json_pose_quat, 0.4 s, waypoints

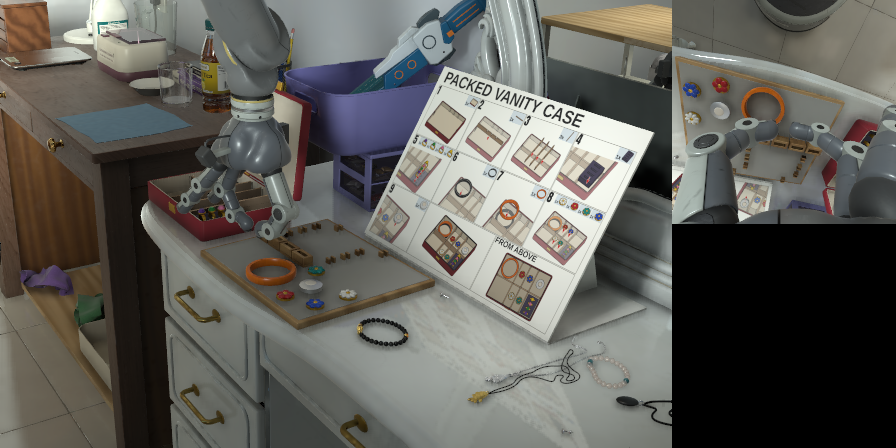R 530 148 71, -1 0 -100, -38 93 1, 12, tips 0 -19 158, 30 125 157, 0 17 160, -30 125 157. Camera 101 -1038 613, 39 83 -39, 91 -42 2
{"arm": {"position": [0.530, 0.148, 0.071], "rotation": [0.002, 0.192, -0.981, -0.002], "gripper": 0.012, "thumb": [0.000, -0.019, 0.158], "index": [0.030, 0.125, 0.157], "middle": [0.000, 0.017, 0.160], "ring": [-0.030, 0.125, 0.157]}}

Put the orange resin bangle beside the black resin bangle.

{"arm": {"position": [0.530, 0.148, 0.068], "rotation": [0.001, 0.192, -0.981, 0.000], "middle": [0.000, 0.016, 0.160]}}
